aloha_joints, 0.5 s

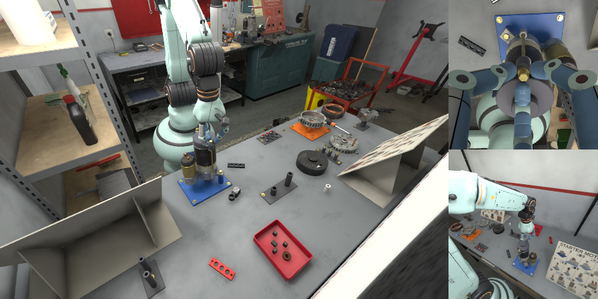R joints 9 -5 120 1 60 112, 339 -55 259, 0 0 -100, -52 -85 0, 17, tips 0 -17 147, 15 8 147, -14 7 146. Torso joints 308. Base. Camera 802 -302 658, -64 41 -65, 55 84 -1
[0.166, -0.091, 2.094, 0.016, 1.048, 1.949, 0.12, 0.000, -0.017, 0.147, 0.015, 0.008, 0.147, -0.014, 0.007, 0.146, 0.308, 0.000, 0.000, 0.000]

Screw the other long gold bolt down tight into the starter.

[0.164, -0.093, 2.096, 0.014, 1.045, 0.798, 0.13, 0.000, -0.016, 0.147, 0.015, 0.009, 0.147, -0.015, 0.008, 0.146, 0.308, 0.000, 0.000, 0.000]
